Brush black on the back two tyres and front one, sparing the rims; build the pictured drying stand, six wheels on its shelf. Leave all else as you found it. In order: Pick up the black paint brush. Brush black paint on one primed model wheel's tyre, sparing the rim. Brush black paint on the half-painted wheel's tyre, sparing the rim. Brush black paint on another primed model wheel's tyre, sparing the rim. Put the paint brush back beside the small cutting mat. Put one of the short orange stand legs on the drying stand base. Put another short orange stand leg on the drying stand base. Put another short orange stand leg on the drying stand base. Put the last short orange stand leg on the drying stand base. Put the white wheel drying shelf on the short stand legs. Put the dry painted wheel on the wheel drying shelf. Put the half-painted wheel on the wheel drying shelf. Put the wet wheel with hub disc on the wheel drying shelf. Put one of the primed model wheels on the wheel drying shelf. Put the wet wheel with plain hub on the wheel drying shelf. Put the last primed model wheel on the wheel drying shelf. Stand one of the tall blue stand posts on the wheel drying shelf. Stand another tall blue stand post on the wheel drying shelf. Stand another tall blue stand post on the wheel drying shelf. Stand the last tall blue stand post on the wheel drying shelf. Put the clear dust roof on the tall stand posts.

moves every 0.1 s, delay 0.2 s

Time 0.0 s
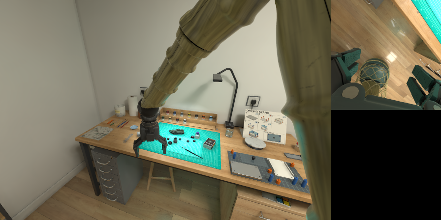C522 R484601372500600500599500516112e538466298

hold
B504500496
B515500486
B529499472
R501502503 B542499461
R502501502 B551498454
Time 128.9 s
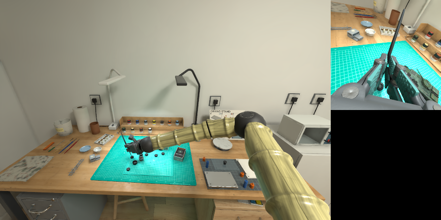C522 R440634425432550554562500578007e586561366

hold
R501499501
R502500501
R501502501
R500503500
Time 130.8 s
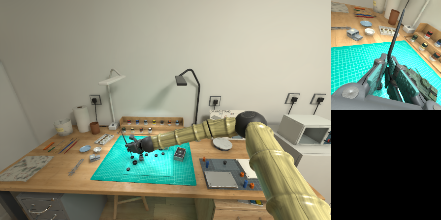C522 R441634426432550554562500578007e587561365

R500500501
R501500501
R501502500
R500503500
R500500500
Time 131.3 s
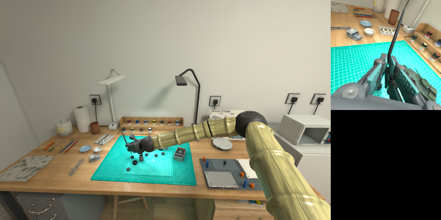C522 R441634426432550554562500578007e587561365

R500497500
hold
hold
hold
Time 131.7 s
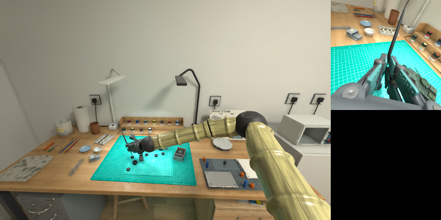C522 R441634426432550554562500578007e587561365

R500500501
R500500502
R500502501
R500503500
R500500500
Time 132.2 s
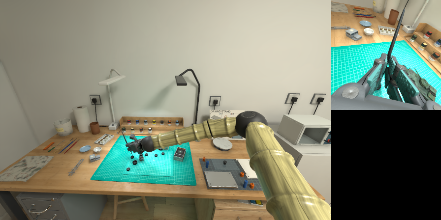C522 R441634426432550554562500578007e587561365

R500497500
hold
hold
hold
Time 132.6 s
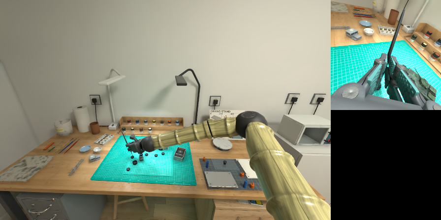C522 R442634426432550554562500578007e587561365

R500500500
R501500501
R501502501
R500503500
R500500500
R500497500
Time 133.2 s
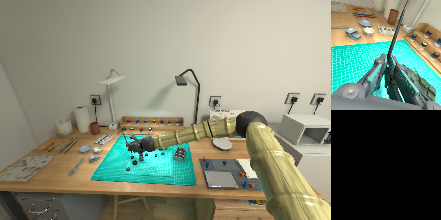C522 R442635427432550554562500578007e588561365

hold
hold
hold
R500499501
R500500501
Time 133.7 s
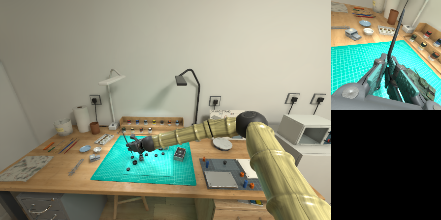C522 R442634427432550554562500578007e588561365

R500502501
R500503500
R500500500
R500497500
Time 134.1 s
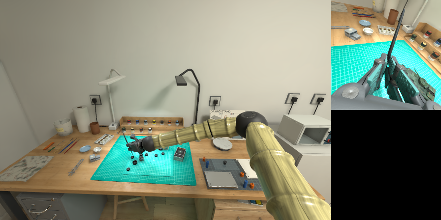C522 R442634427432550554562500578007e588561365

hold
hold
hold
R500499501
R500500501
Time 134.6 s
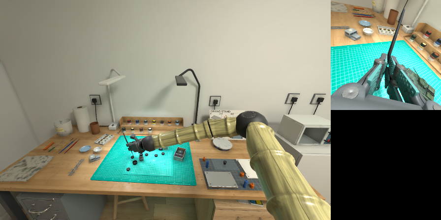C522 R442634427432550554562500578007e588561365

R500502501
R500503500
R500500500
R500497500
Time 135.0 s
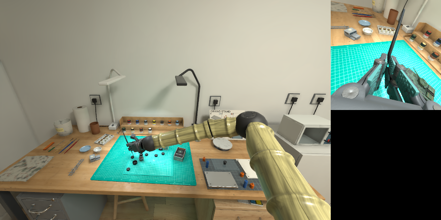C522 R442635428432550554562500578007e588561365

hold
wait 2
R499500500
R499500501
R499502501
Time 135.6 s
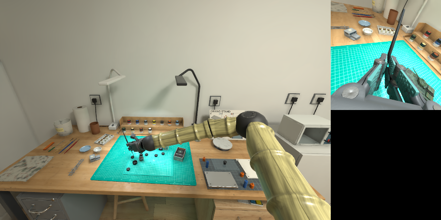C522 R442634428432550554562500578007e588561365

R500503500
R500500500
R500497500
Re497495500
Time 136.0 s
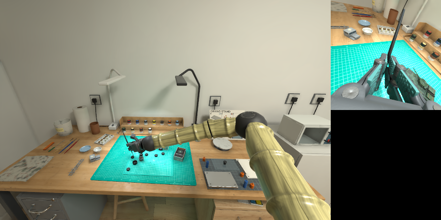C522 R442635428432550554562500578007e587561365

hold
hold
hold
hold
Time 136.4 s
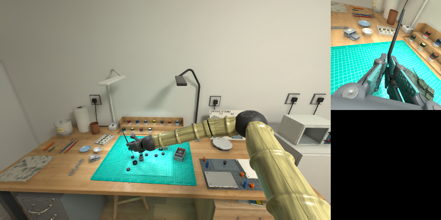C522 R442634428432550554562500578007e587560365

R499500501
R499502501
R500503501
R500500500
R500497500
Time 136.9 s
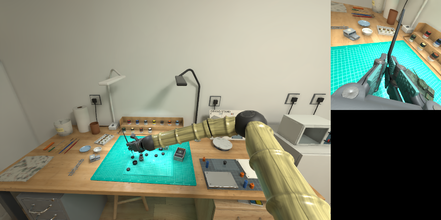C522 R442635429432550554562500578007e587560365

hold
hold
hold
R505494496
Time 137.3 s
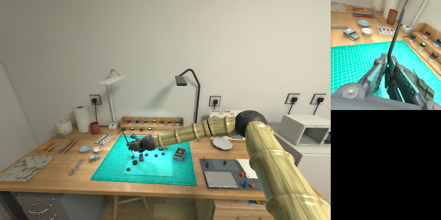C522 R442634429432550554562500578007e587560365

R513487492
R522483488
R528484485
R524489487
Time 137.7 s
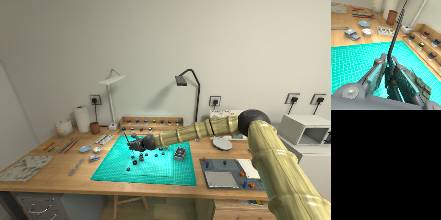C522 R445632427433550554563500578007e590558364

R516494491
R507498495
hold
hold
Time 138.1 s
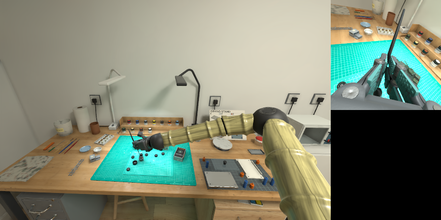C522 R455626422432550554562500578007e601554360

hold
R500506500
R501513500
R502514499
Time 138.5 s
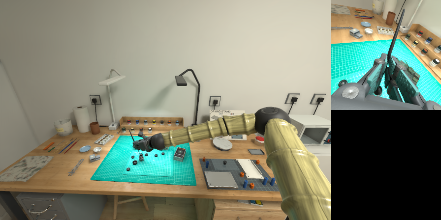C522 R455627421432550554562500578007e601554359

R504510498e504508500
R504509496e502506500
R503509496
hold
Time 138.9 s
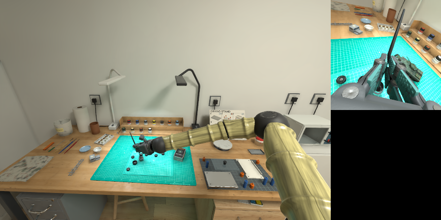C522 R457632421432550554562500578007e603559360

hold
hold
R499499500
R497494502
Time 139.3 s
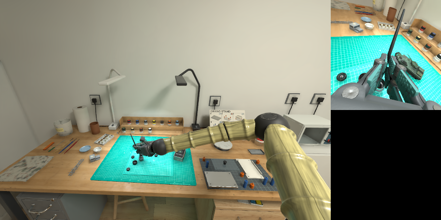C522 R457634420432550554562500578007e603561360

R495486504
R495479504
R497478506
R499495516
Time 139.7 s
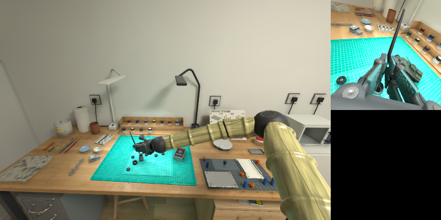C522 R456631421432550554562500578007e602558360

R499514526
R499521524
R500517514
R500507505
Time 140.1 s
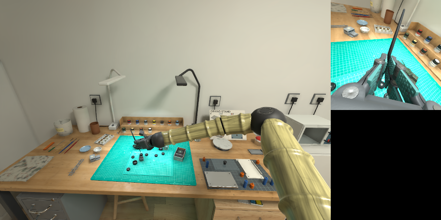C522 R455630429432550554562500578007e599555360

hold
hold
R500500499
hold
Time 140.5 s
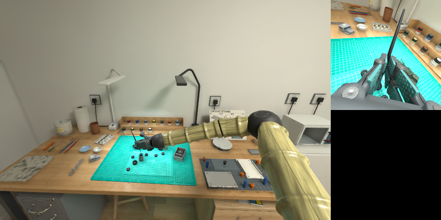C522 R455634432432550554562500578007e598559362

hold
R499501499
R499502498
R499503499
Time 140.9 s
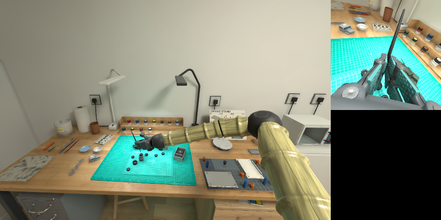C522 R455634432432550554562500578007e598559362

R500504500
R500501500
R500497500e498496500
Re498496500
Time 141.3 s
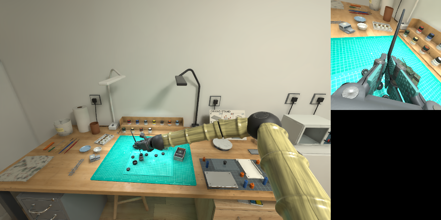C522 R455635431432550554562500578007e598560362

hold
hold
R501499500
hold
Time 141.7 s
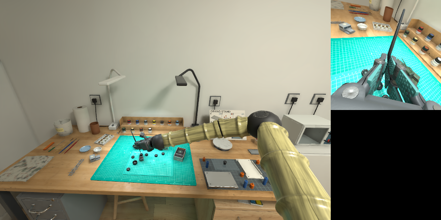C522 R455634431432550554562500578007e598559362

R501501500
R500503500
R500501500
R500497500
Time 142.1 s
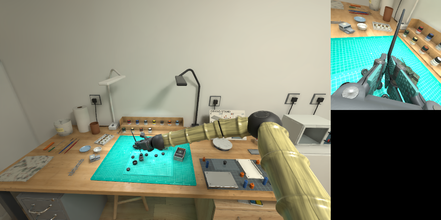C522 R456635431432550554562500578007e598559362

hold
hold
hold
R500500501
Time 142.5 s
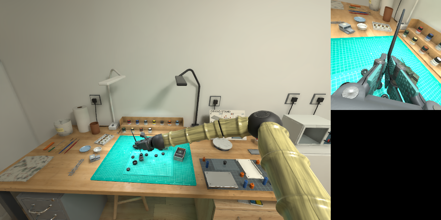C522 R456634431432550554562500578007e598559362

hold
R500502501
R499503500
R499500500
R500497500
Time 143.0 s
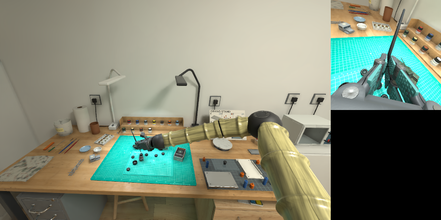C522 R456634432432550554562500578007e598559362

hold
hold
hold
hold
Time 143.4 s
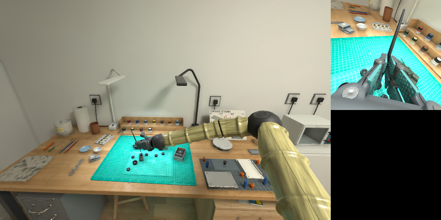C522 R456634432432550554562500578007e598559362

R500500501
R500501501
R500503501
R500501500
R500497500
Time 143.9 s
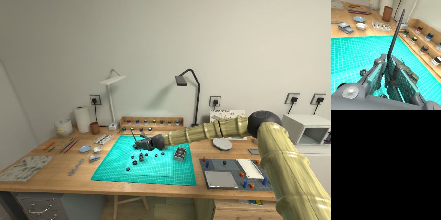C522 R456635432432550554562500578007e598559362

hold
hold
hold
hold
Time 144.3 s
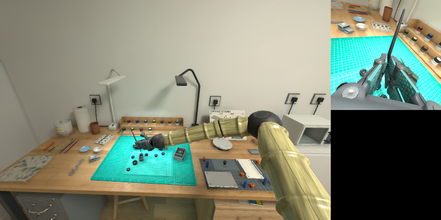C522 R456634432432550554562500578007e598559362

R500500501
R500501501
R500503501
R500501500
R500497500
hold
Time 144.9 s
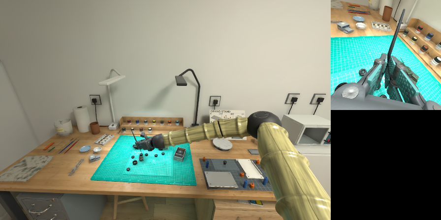C522 R456635433432550554562500578007e598560362

hold
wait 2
R501500501
R501501501
R500503500
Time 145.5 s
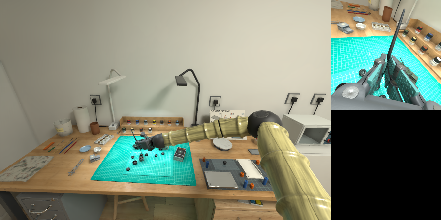C522 R456634433432550554562500578007e598559362

R499500500
R500497500
hold
R500499500
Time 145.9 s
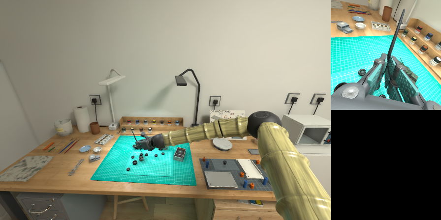C522 R456635433432550554562500578007e598559362

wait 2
R499499501
R499500502
R499502501
R500503500
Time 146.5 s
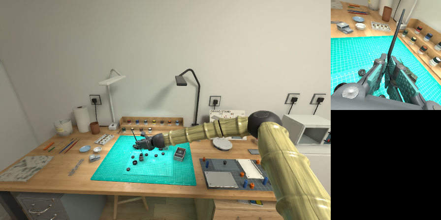C522 R456634434432550554562500578007e598559362

R500500500
R500497500
hold
hold
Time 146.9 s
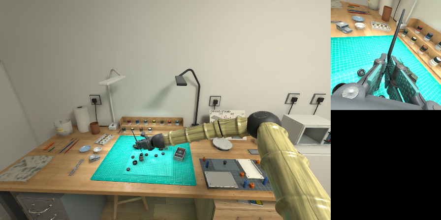C522 R456635434432550554562500578007e597559362

hold
R500500501
Re498497500
R500501501
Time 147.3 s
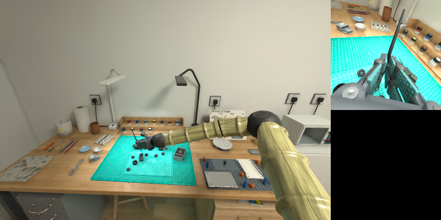C522 R456634434432550554562500578007e597559362

R500502500
R500501500
R500498500
R500497500
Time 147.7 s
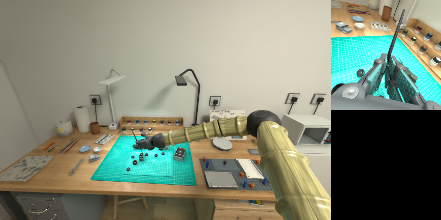C522 R456635434432550554562500578007e597558362

hold
hold
hold
R499500500
R499500501
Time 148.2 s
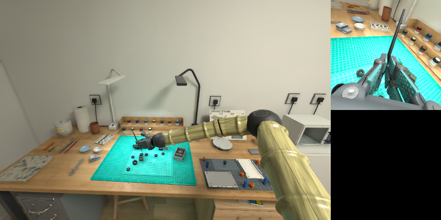C522 R456634434432550554562500578007e597558362

R499502501
R499503500
R500501500
R500497500
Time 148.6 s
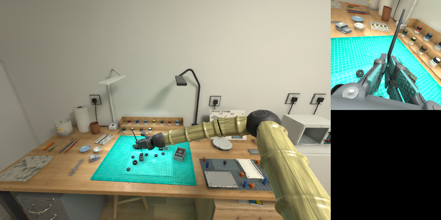C522 R456635435432550554562500578007e597558362

hold
hold
hold
R499500501
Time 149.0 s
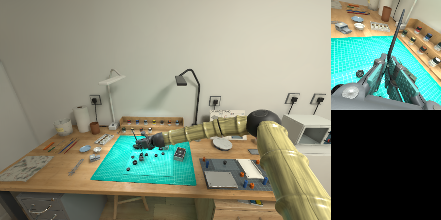C522 R456634435432550554562500578007e597558362

hold
R499502501
R500503500
R500500500
R500497500
